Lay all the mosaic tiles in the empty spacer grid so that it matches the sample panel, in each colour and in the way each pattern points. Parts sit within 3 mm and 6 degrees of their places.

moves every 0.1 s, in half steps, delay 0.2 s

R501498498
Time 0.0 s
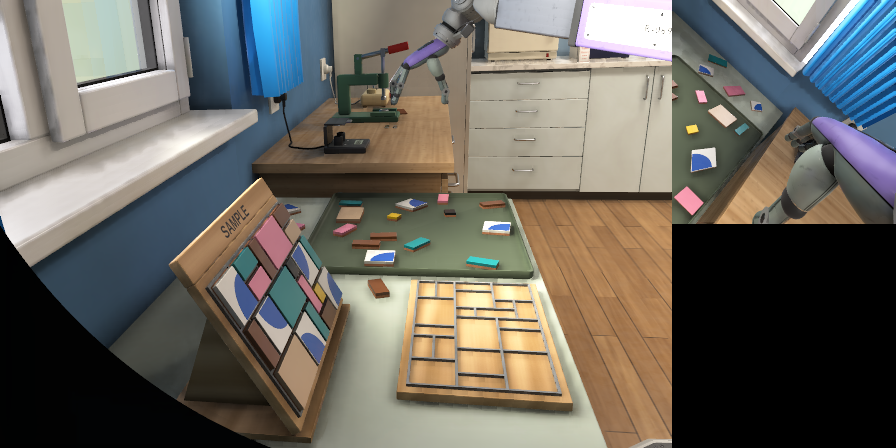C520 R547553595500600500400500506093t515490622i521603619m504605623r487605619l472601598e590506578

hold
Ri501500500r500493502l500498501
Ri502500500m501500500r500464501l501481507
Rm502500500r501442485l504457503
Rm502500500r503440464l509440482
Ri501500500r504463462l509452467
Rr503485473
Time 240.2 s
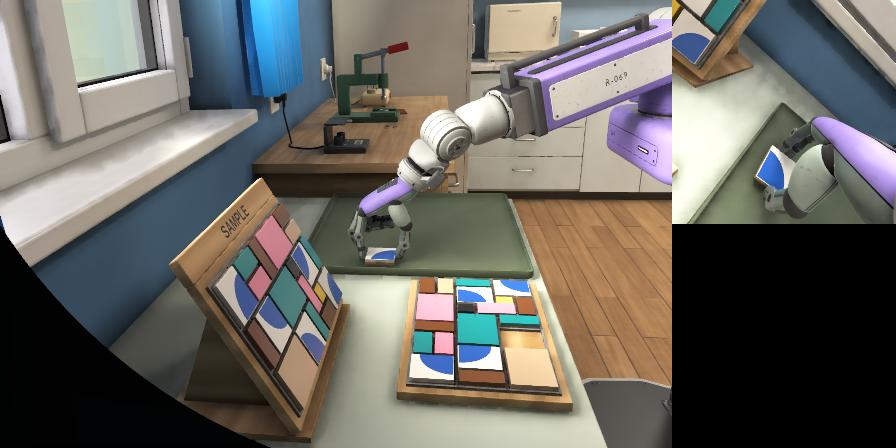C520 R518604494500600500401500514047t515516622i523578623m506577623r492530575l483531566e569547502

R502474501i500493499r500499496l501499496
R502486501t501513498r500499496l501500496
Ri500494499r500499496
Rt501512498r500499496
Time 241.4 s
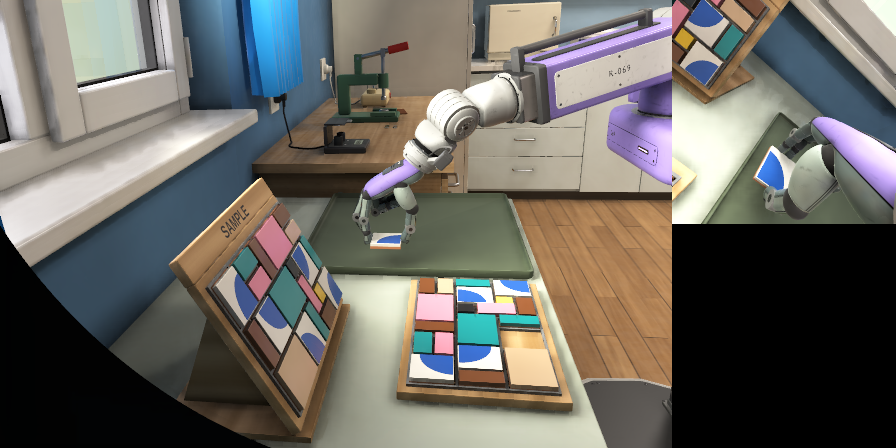C520 R521595489500600500401501514046t515515622i524576623m507577623r492529565l483531556e572540498

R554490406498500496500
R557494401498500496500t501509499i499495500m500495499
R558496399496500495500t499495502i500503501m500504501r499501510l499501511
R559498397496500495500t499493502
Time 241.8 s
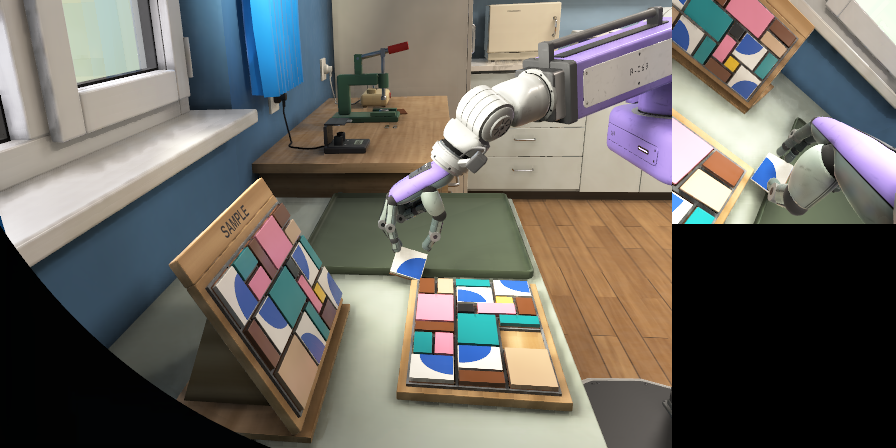C520 R532593471502600499401502515030t516526620i523571622m506570622r492529564l483531556e580538484

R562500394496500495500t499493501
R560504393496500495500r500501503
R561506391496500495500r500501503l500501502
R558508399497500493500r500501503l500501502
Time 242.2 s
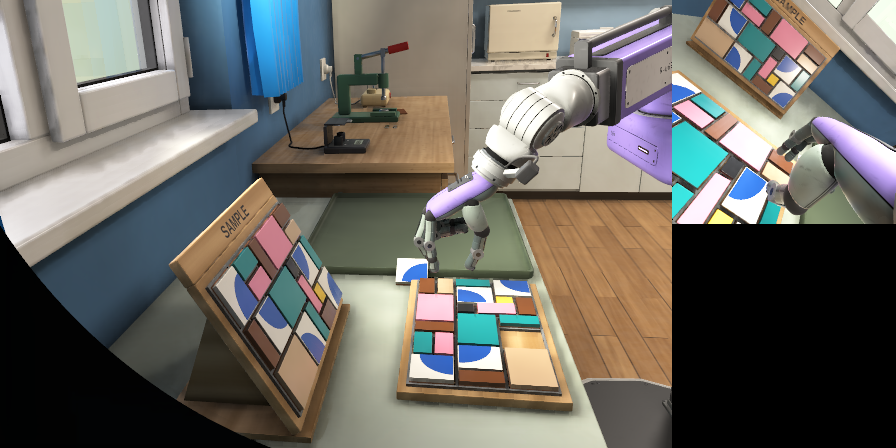C520 R545592449505600498401505515037t515522622i523574623m507574623r492530574l482531566e589537467

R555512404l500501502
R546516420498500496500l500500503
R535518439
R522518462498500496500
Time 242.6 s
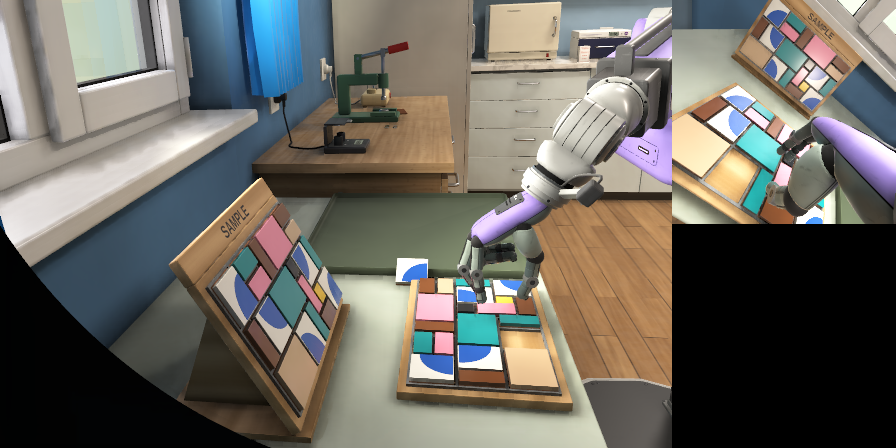C520 R557594428508600497402508516038t515521622i523574623m507574623r492531577l482532568e596538449

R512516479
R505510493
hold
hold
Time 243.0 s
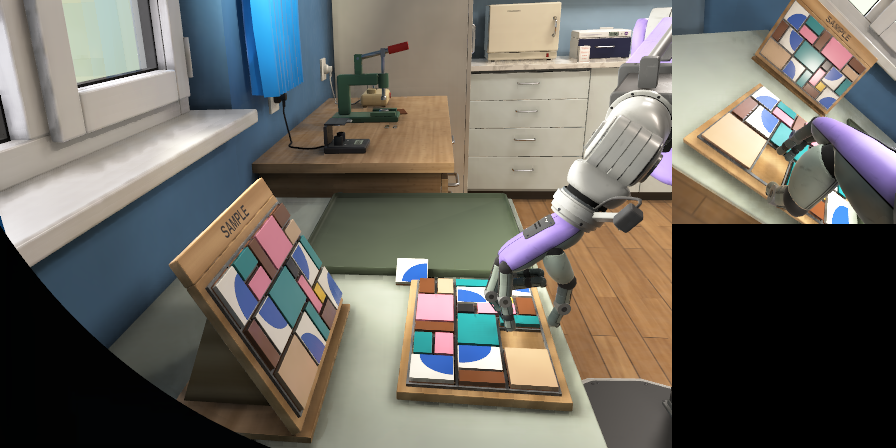C520 R563598418509599496402510516038t515521622i523574623m507574623r492531578l482532570e599541441

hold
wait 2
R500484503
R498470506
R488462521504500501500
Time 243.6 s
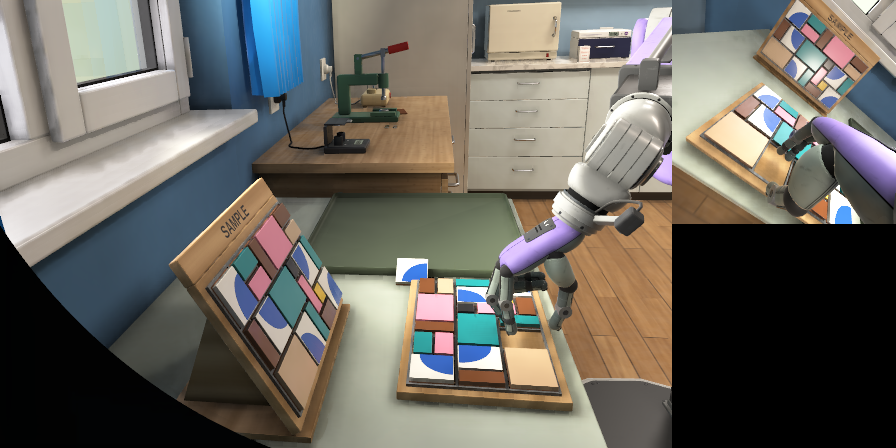C520 R563599418510599496402510516038t515521622i523574623m507574623r492531578l482532570e599542441

R475462543512498501500t500499500i500501500m500501500
R461470570519498501500t500496500i500504500m500504500
R449482591523498502500t500492500i500508500m500508500
R440494604526498501500t500490500i500510500m500510500
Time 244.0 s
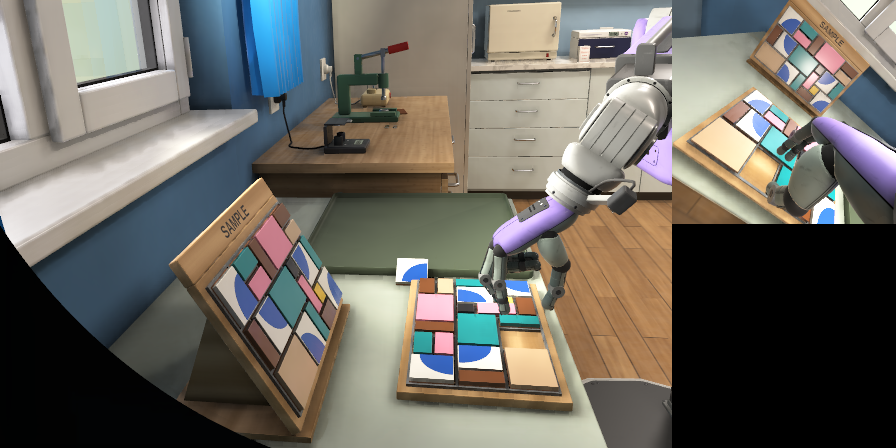C520 R560592422509600499402509516039t515521622i523574623m507574623r492531578l482532570e598536443

R435502611528498502500
R434510612529498503500
R436514609529498503500
R441520603529498503500
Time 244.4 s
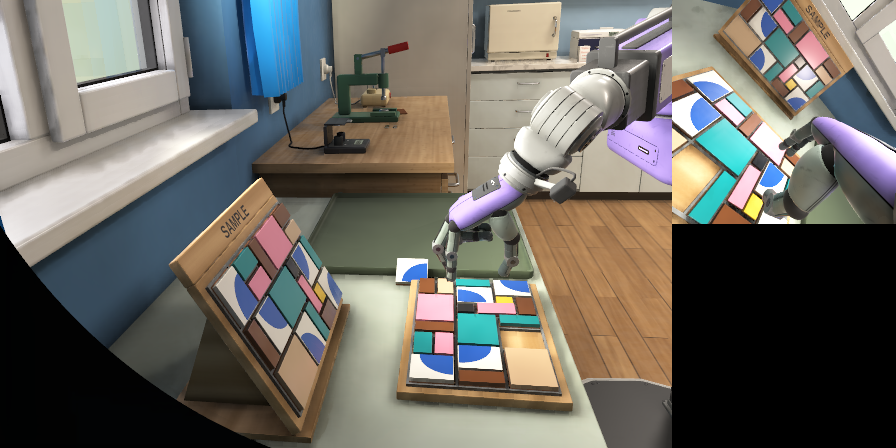C520 R548590443508598517401506515058t515511622i524585623m507584623r492531578l482532570e588536453

R449524591525500503500
R459526573520500502500
R469524554516498501500
R482520529
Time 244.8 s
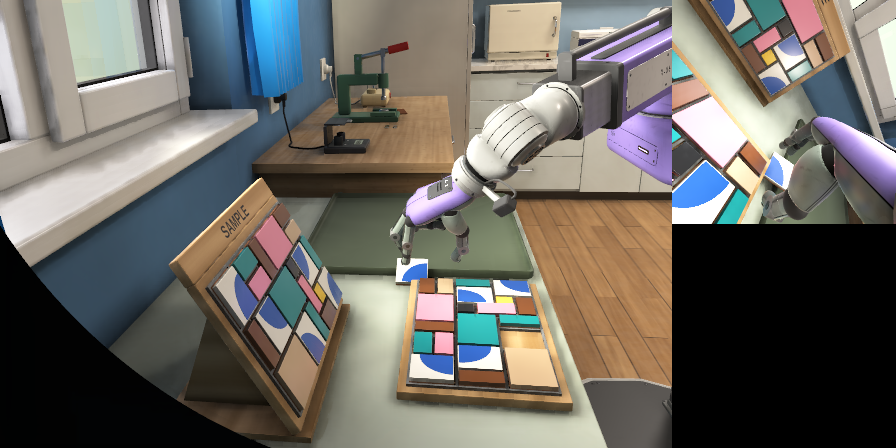C520 R535594465507593535401501515060t515510622i524586623m507585623r492531578l482532570e579541463

R492516514503500502500
R498508506
R500502503502500501500
hold
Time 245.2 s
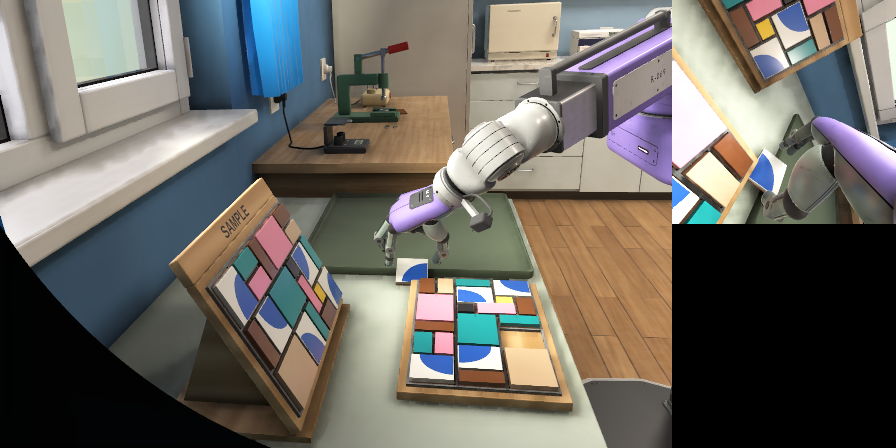C520 R530599472506591542401500514060t515510622i524586623m507585623r492531578l482532570e575546466

hold
hold
R500504503499498502500
R499510504498496503500
R499516504
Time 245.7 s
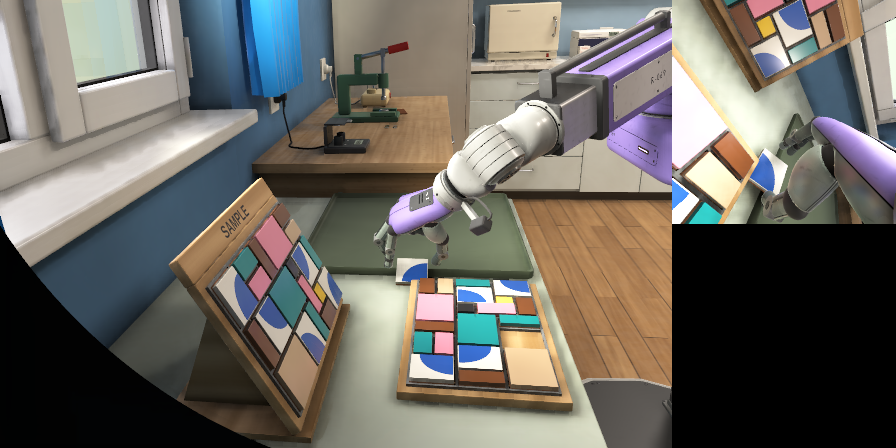C520 R530599473505590543401499514060t515510622i524586623m507585623r492531578l482532570e575547466

R500520503
R502520501
R502518501
hold
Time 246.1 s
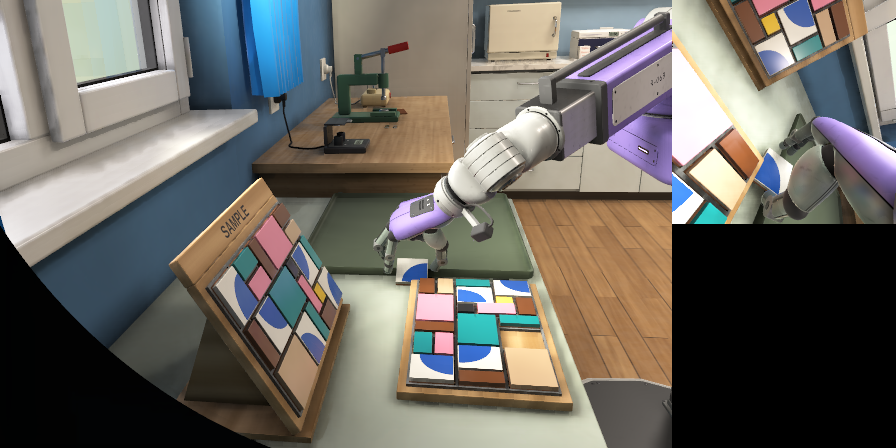C520 R530602473503591542401498513060t515510622i524586623m507585623r492531578l482532570e576550467

hold
hold
Rt500503500m500496500
Rt500506500i500496500m500493500
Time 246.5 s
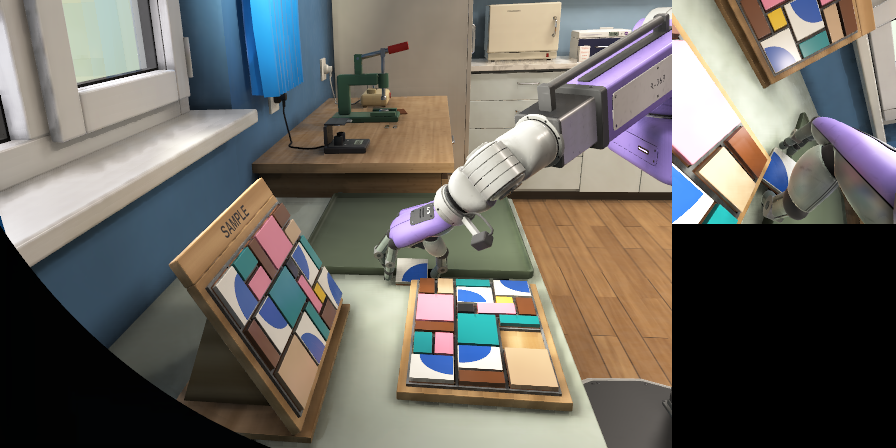C520 R530605473503591542401498513060t515510622i524586623m507585623r492531578l482532570e576552467

Rt500509500i500493500m500495500
Rt500508500i500492500m500494500
Rt500503500i500493499m500495499
Rt500498500i500504500m500497499
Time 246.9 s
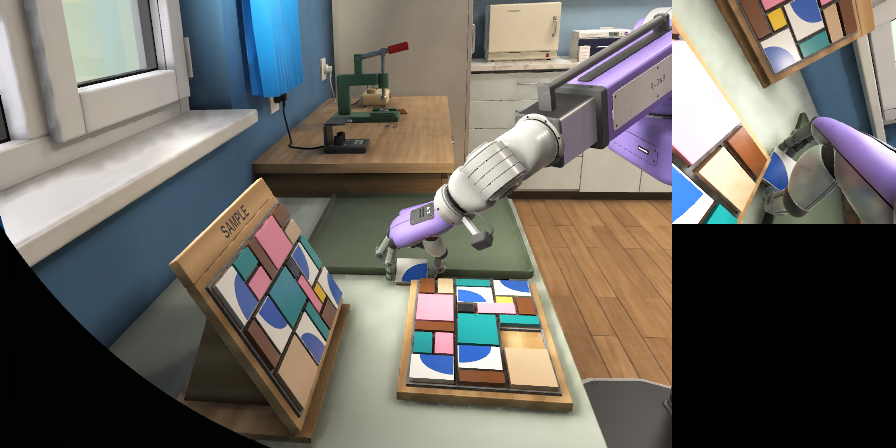C520 R530605473503591542401498513049t515516622i524580623m507580623r492531578l482532570e576552467

Rt501504499i500504500m500496499r500499496l501500498
Rt501510498i500501500m500495499l502499496
Rr500499496
Rt501511498i500495500m499492499r500499496l502500496
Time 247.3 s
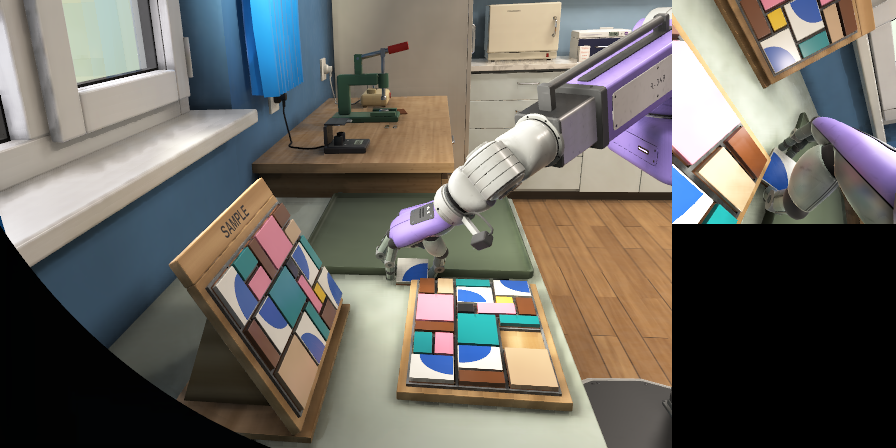C520 R530605473503591542401498513050t515515622i524582623m507578623r492531577l482532569e576552467

R500496500i500496500m499491499r500499496l502500496
Rr500499496l501499496
R502494501t500511498m500491498r500499496l501499496
R502490501r500499496l500499496
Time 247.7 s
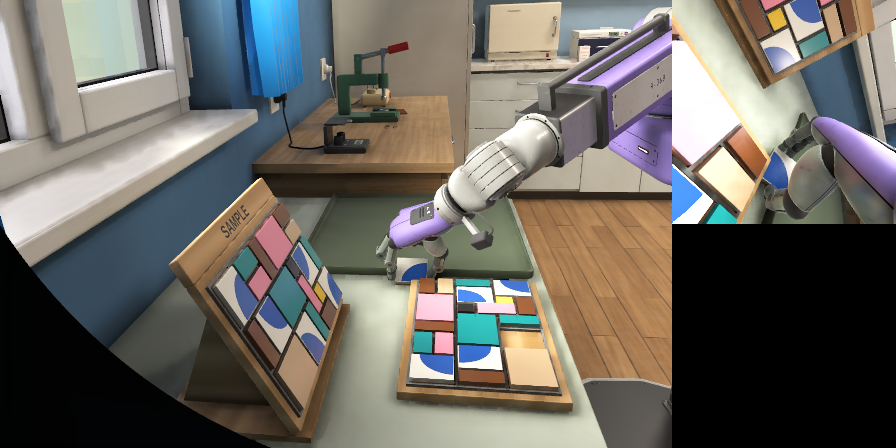C520 R530605473503591542401498513047t515517622i524579623m506578623r492530572l484531563e576552467

R502484501r500499496
R499478502r500499496l500501498
R500474503
R500468503r500500497l500501499
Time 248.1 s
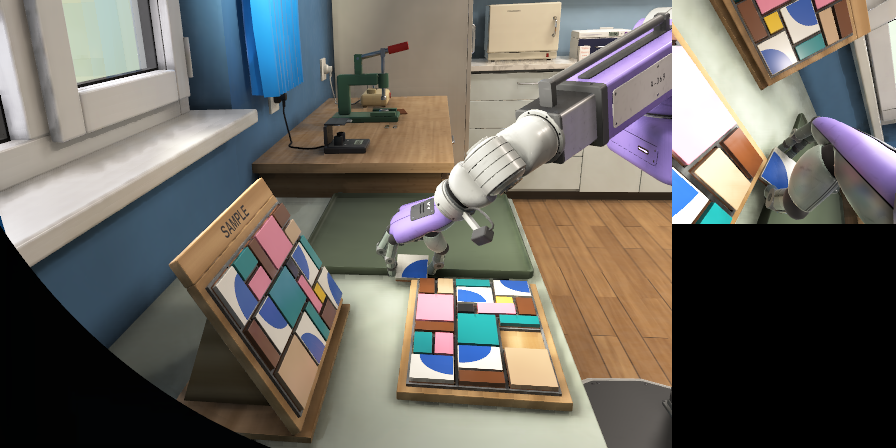C520 R530603473503591542401498513047t515517622i524579623m506578623r492529568l483530559e576550467

R502474501
R502486501
Rr500501497
hold
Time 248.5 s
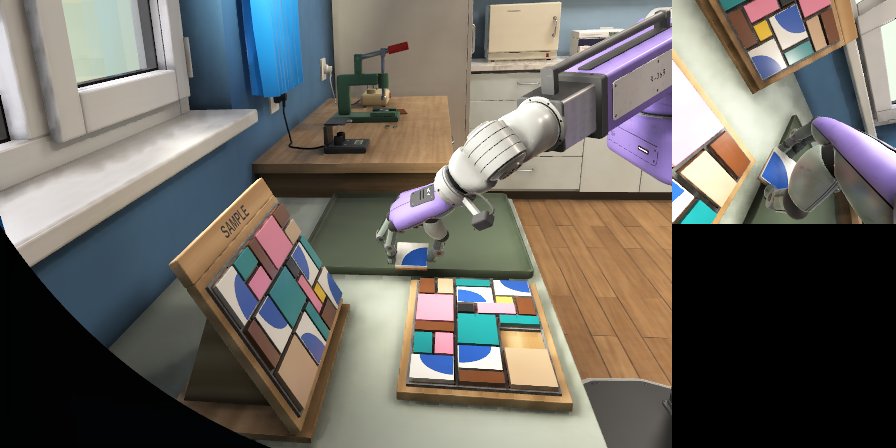C520 R530597473503591542401498513047t515517622i524579623m506578623r492528566l483531557e576546467

hold
R505490493
R511480484496500499500
R521476466490500500500
R532480447486502500500
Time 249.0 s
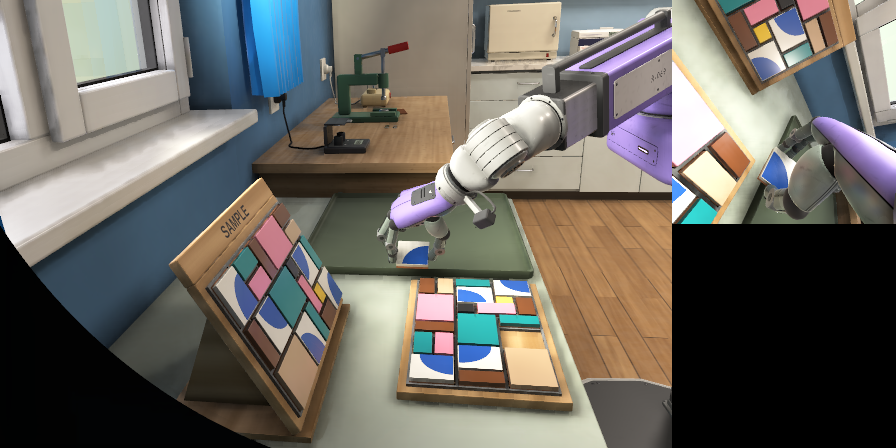C520 R531596472503591542401498513047t515517622i524579623m506578623r492529564l483531557e576545467

R544484426481502499500
R552486412478500497500
R559490402475500497500
R563494395472502498500
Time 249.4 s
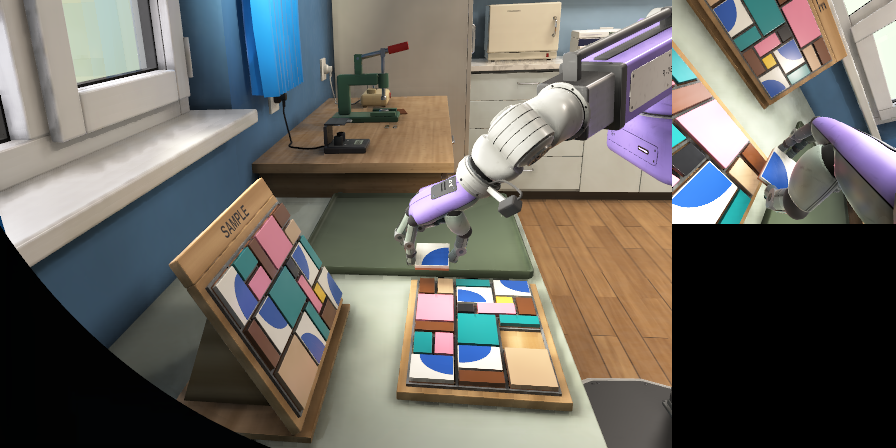C520 R538593459504595531401500514047t515517622i524579623m506578623r492529564l483531557e581540461

R563500395472502498500
R562504397473500496500
R559510402473500496500
R551514413476500496500
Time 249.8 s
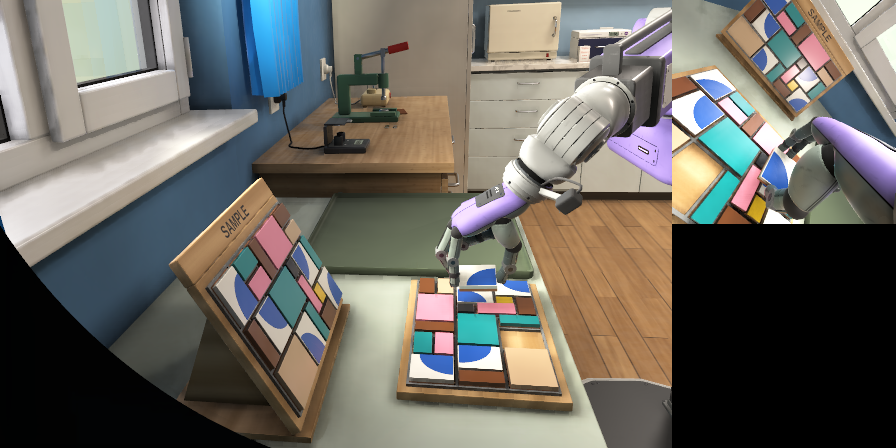C520 R550592440505599516401503514047t515517622i524579623m506578623r492529564l483531557e591538451

R541520431481500496500
R530522450485500497500
R517518473491500499500
R508514489
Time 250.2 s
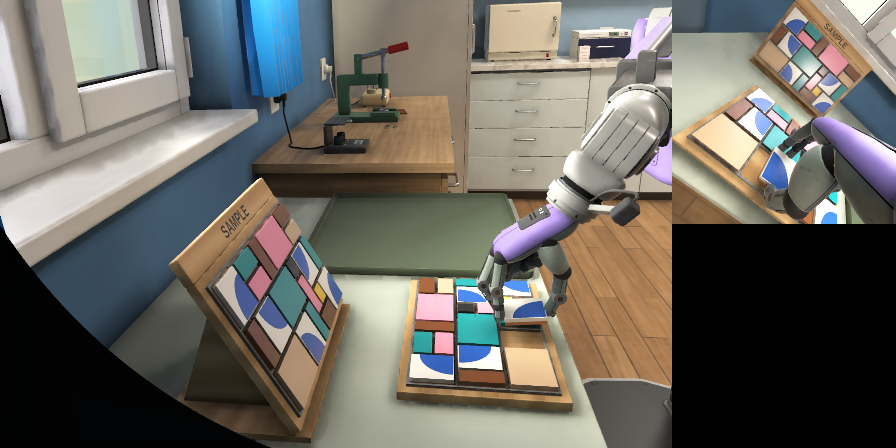C520 R561596420508600499401508513047t515517622i524579623m506578623r492529564l483531557e599539442

R502508497497500500500
Rt499511498i499497500l501500500
hold
hold
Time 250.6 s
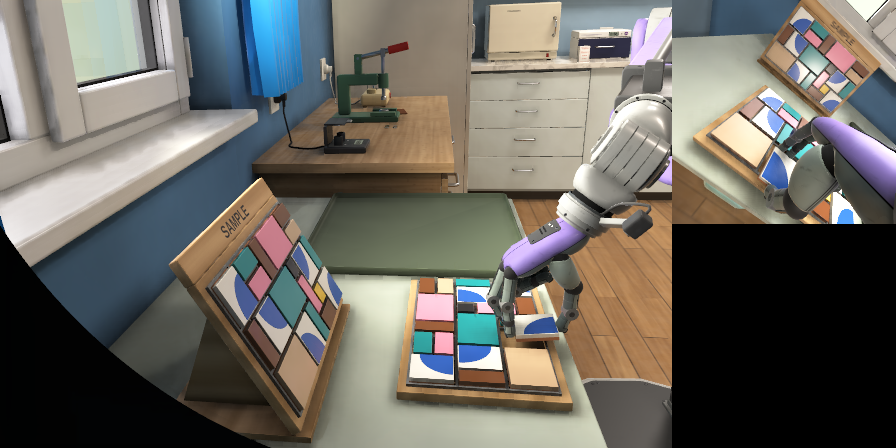C520 R563599417508600496401508513047t515517622i524579623m506578623r492529564l483531557e600542440

hold
R500504503506500499500
R500510503509500497500
R500512500
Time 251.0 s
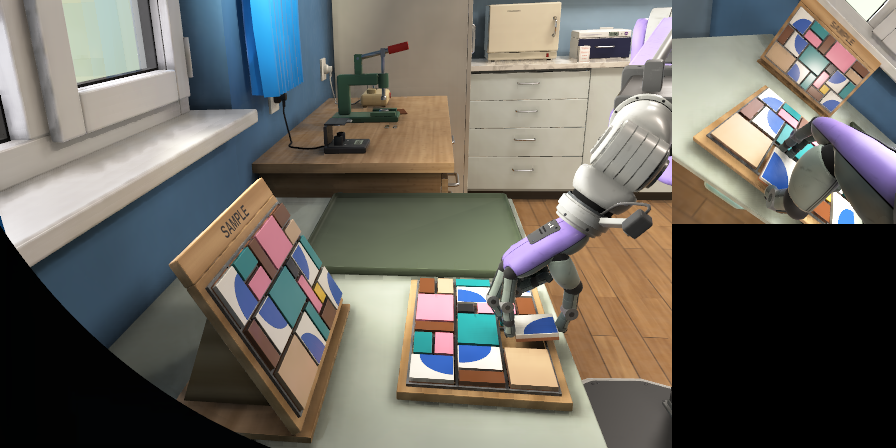C520 R563599417508600496401508513047t514517622i523579623m506578623r492529564l483531556e600542440

R500508500503500500500
R500504500
hold
R500500500494500501500
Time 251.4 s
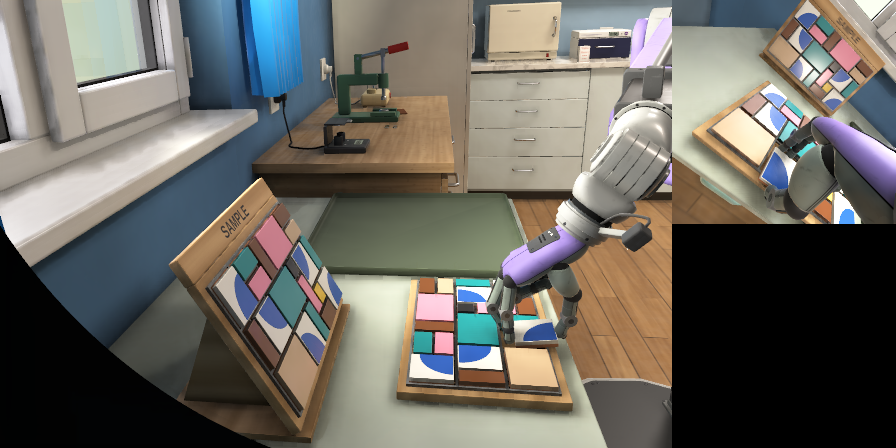C520 R563601417509600501401509513047t514517622i523579623m506578623r492529564l483531556e600544437

R500502503490500500500
R501502506492500501500
Rt500508499i500498500m500493499
Rt500503500i500499500m500498500r500500499
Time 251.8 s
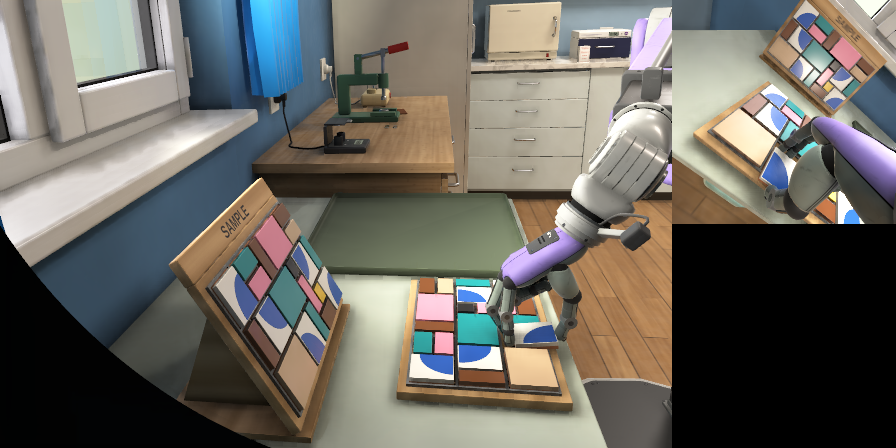C520 R563602416509600497401509513047t514517622i523579623m506578623r492529564l483531556e600544439

Rt500499500i500501500m500501500r501500500
Rr499500500
Ri500502500m500501500r499500500
Rt500499500m500501500
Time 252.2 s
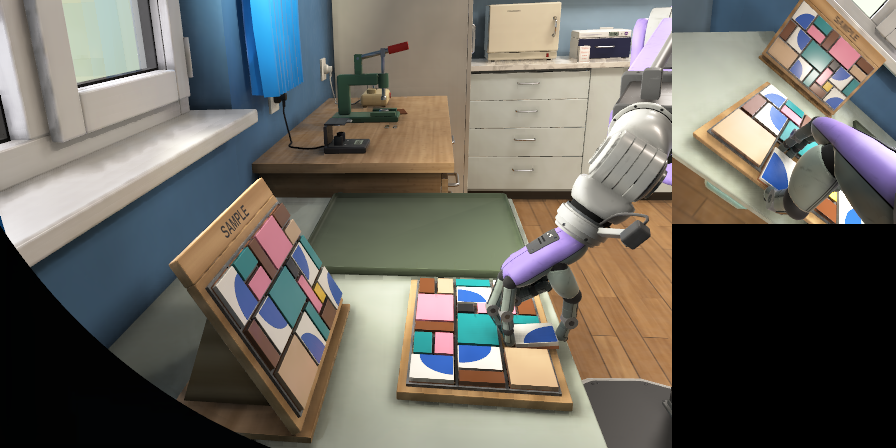C520 R563602417508600496401509513049t514515622i523580623m506579623r493529564l483531556e600545440

R500498503502500501500m500501500
R502492501505504513500i500499500m500501500
R503488500508506523500
R497490500506504519500i500498500m500501500r500500501l500500502
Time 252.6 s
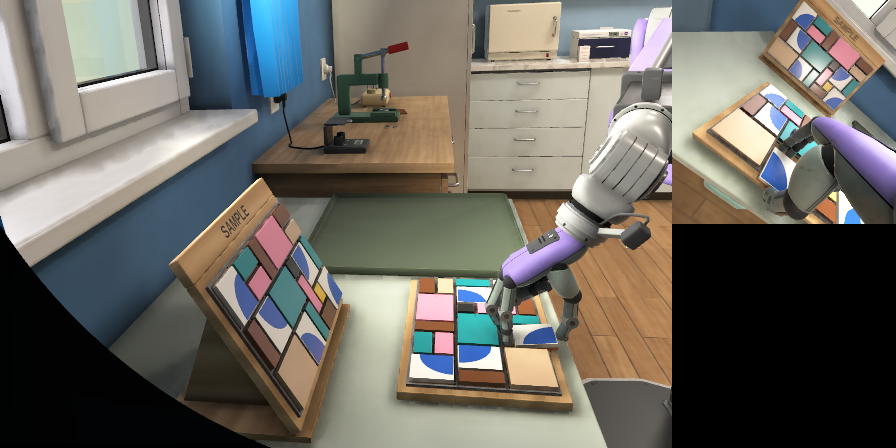C520 R563602417507600497401507513051t514514622i523581623m506580623r492529564l483531556e600545440

R488494504i501500500m500502500r500501505l500500506
R482498505500500503500t500499500i500501500r499501506l500500505
R483498503r499501505l500500503
R488498504r500501503l500500502
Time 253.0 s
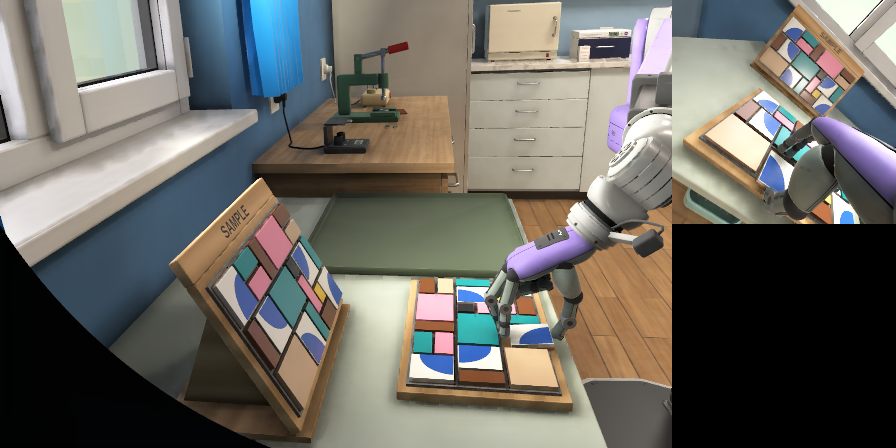C520 R561600417496600501401496516052t514514622i524580623m506581623r492529568l483531560e604546437

R491498503r500500503l500500502
Rl500501504
Rr500500503l500501505
R500498503t501500500i500501500r500501503l500501506
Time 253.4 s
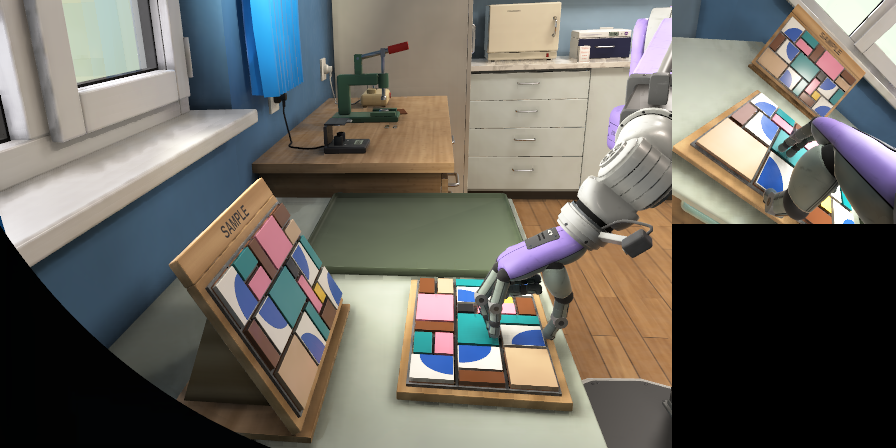C520 R559600417496600501401496516053t514513622i523581623m506582623r492530572l483531562e602546438

Rr500501503
R500496503
R499486502r500500501l500501502
R500470500
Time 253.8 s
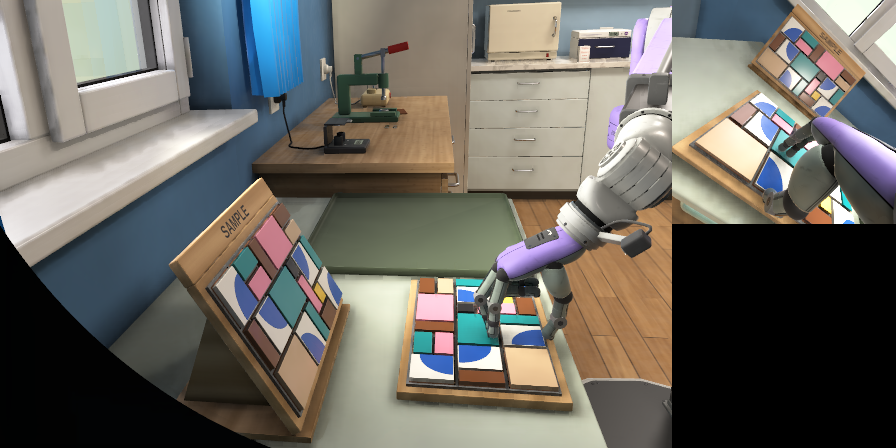C520 R559600417496600501401496516054t515513622i523581623m506582623r492531577l482532569e602546438

R496450495
R491432489t500498500i501503499m500503499l500500501
R479416473t500494500i501507499m500506499
R470404459500498497500t500491500i500509499m500509500
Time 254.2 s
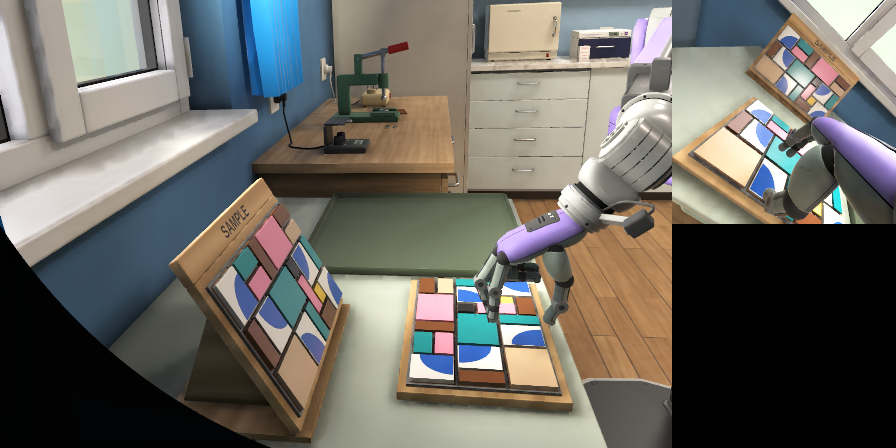C520 R558595417496600501401496516054t515513622i523581623m506582623r492531578l482532570e602541437

R461400444t500489500i500510499m500510500
R456400437500498497500
R456410437500498497500t500496500
R458422441500498497500
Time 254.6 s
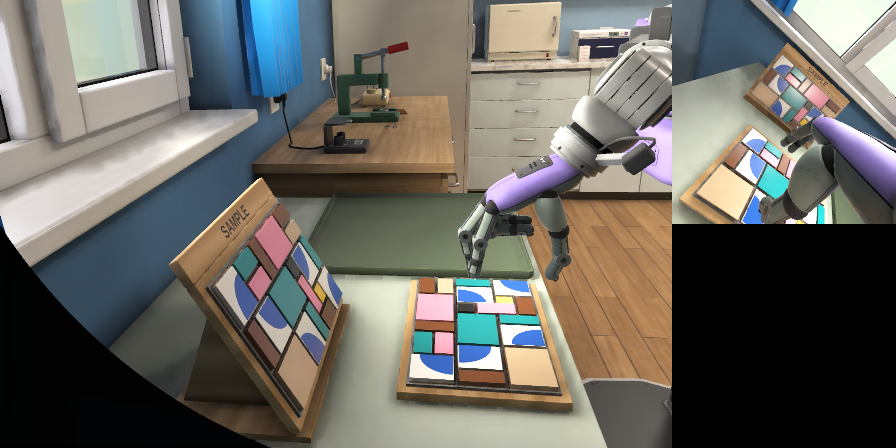C520 R552573407498600501401497515075t515502622i524592622m506593623r492531578l482532570e596526430

R466440452498498499500
R475454463
R484470477
R491482489
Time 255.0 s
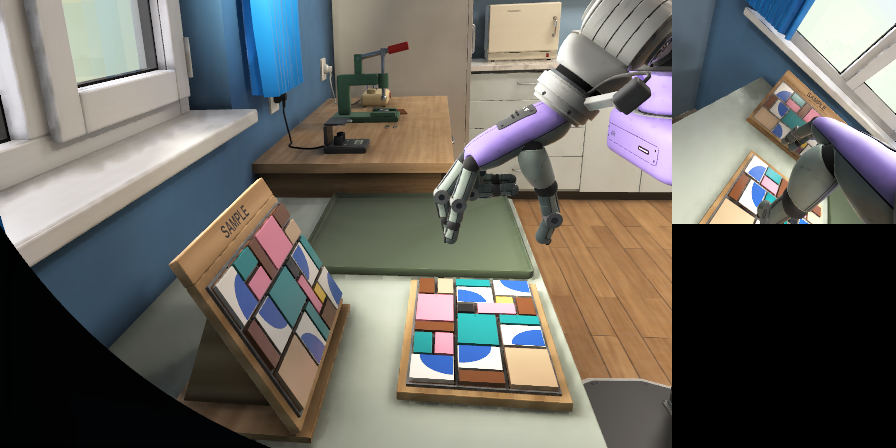C520 R544560396500600501401499514079t515500622i524594622m506595623r492531578l482532570e586511417

R496492495
R500496500
hold
hold
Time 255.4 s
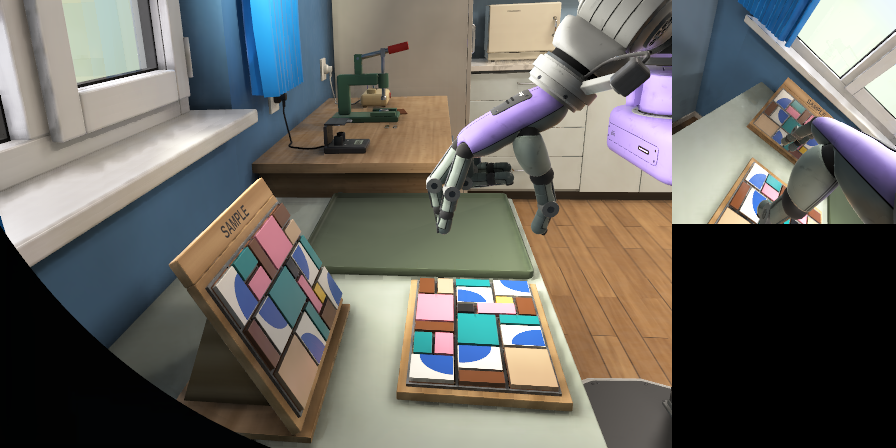C520 R542555392499600500401499514079t515500622i524594622m506595623r492531578l482532570e584508414

R501504513
R503510527
R506522543
R507536556500500503500
R508552572
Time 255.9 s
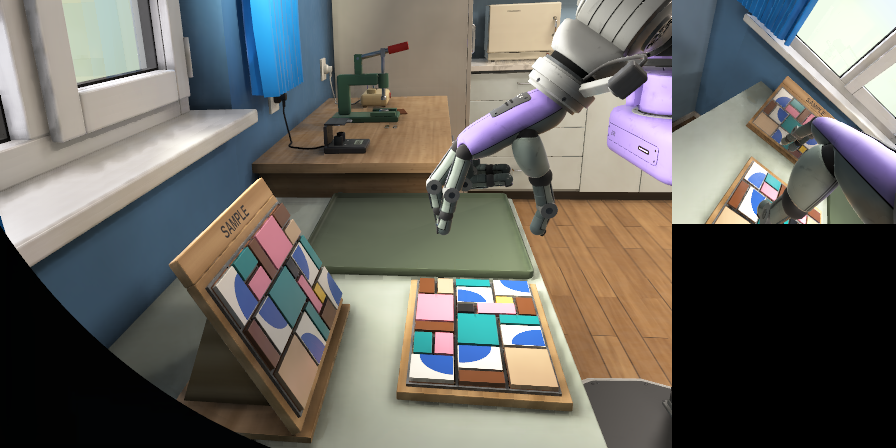C520 R542557395499600500401499513079t515500622i524594622m506595623r492531578l482532570e584509416

R510562583501500506500
R512572591501500506500
R513574597501500506500
R511576596502500504500
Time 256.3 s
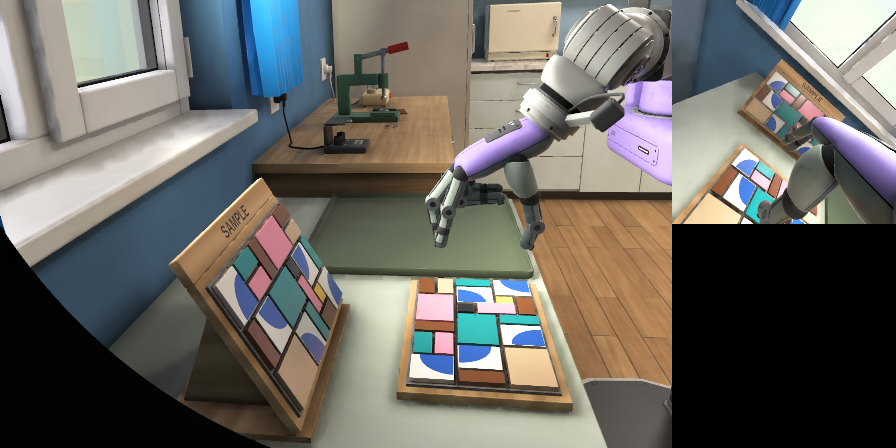C520 R544567408497600500401497513079t515500622i524594622m506595623r492531578l482532570e588518429

R512576594501500506500
R511572588
R510562580502500504500
R507550563
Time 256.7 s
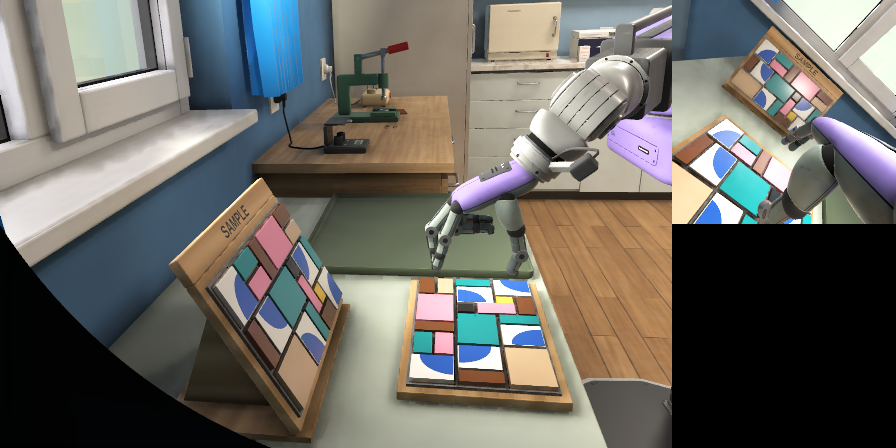C520 R545583428493600501401493513079t515500622i524594622m506595623r492531578l482532570e593533448

R507540546500502503500
R504526529
R503514517
R501504508
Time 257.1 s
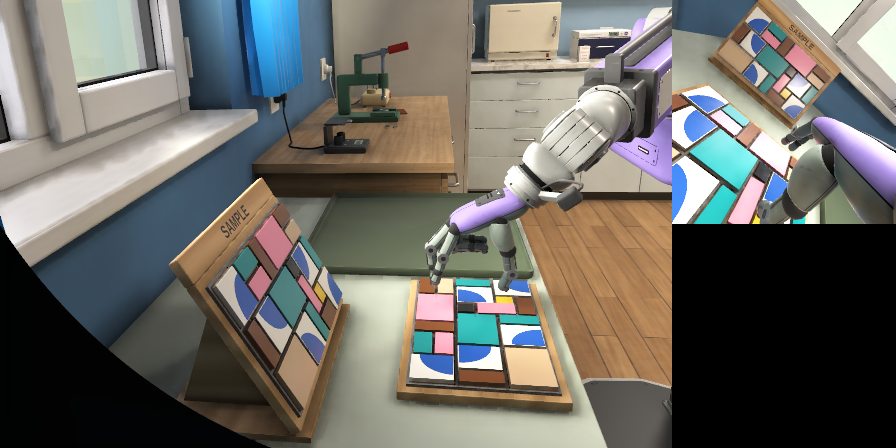C520 R547595441491600501401491513079t515500622i524594622m506595623r492531578l482532570e596542460

hold
hold
R499506502
R499512502
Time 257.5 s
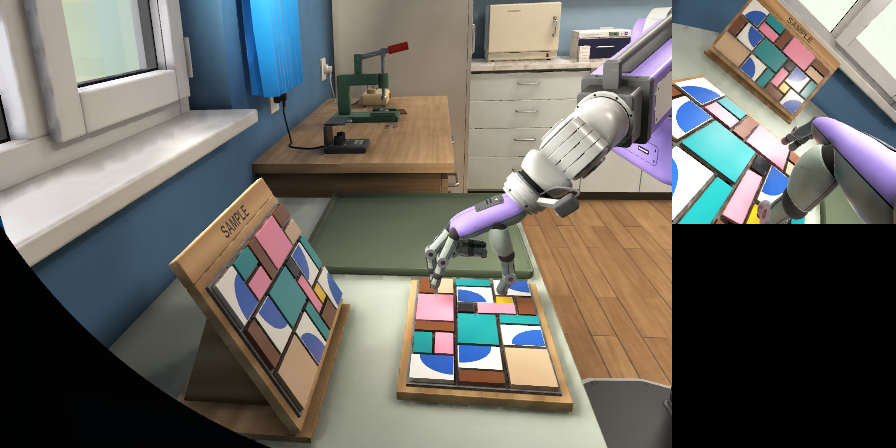C520 R547597444491600501401490514079t515500622i524594622m506595623r492531578l482532570e596544461

R500512500
hold
R501500498
R501498496
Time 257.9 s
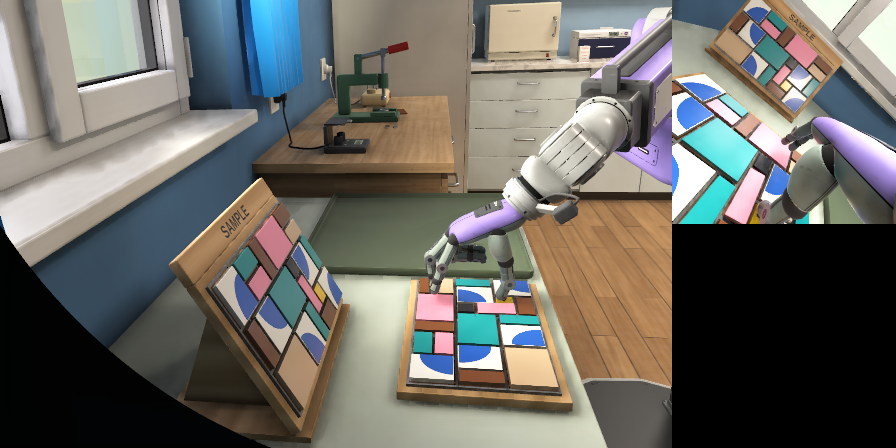C520 R547599443491600501401491514079t515500622i524594622m506595623r492531578l482532570e596546461

R497498493
R497498493
hold
hold
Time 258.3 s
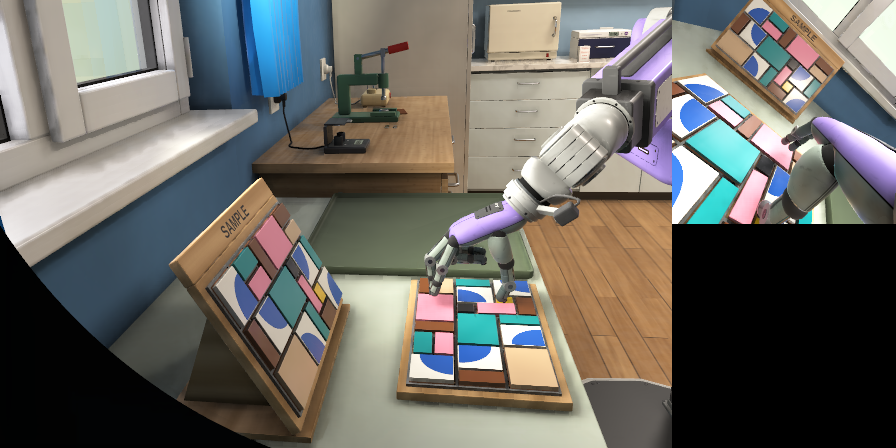C520 R547599442491600501401491514079t515500622i524594622m506595623r492531578l482532570e596546460

hold
R502486501
R503468500500498500500
R506446492
